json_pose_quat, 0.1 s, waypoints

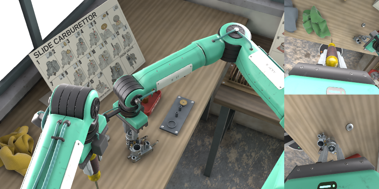R 578 -66 86, 0 0 -100, 99 -14 0, 26. L 483 181 333, -5 -1 -100, 24 -97 0, 31. Base. Camera 139 433 1053, 40 -51 -76, -79 -61 -1
{"right": {"position": [0.578, -0.066, 0.086], "rotation": [0.002, 0.756, 0.654, 0.001], "gripper": 0.026}, "left": {"position": [0.483, 0.181, 0.333], "rotation": [0.002, 0.993, 0.119, -0.026], "gripper": 0.031}, "base": [0.000, 0.000, 0.000]}

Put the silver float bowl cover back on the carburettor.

{"right": {"position": [0.579, -0.066, 0.082], "rotation": [0.000, 0.759, 0.651, 0.001], "gripper": 0.020}, "left": {"position": [0.483, 0.180, 0.333], "rotation": [0.002, 0.993, 0.115, -0.020], "gripper": 0.000}, "base": [0.000, 0.001, 0.000]}
